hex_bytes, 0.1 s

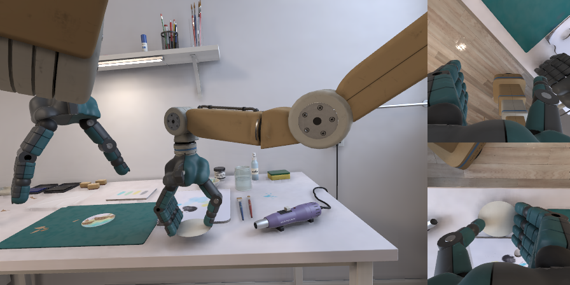R -80 275 602, 0 100 0, -100 0 7, 65, tips 0 -46 180, 43 45 184, 14 45 184, -14 45 184, -43 45 184. L -299 103 477, 0 100 0, 75 0 66, 156, tips 0 97 180, 43 -93 183, 14 -93 183, -14 -93 183, -43 -93 183. Camera 333, -1 12 99, 100 7 0

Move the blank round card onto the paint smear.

7C87CC7CF800800800AD1800800800800800800800800800800800800800800800800800800800800800000800800800800800800800800800800800800800800800
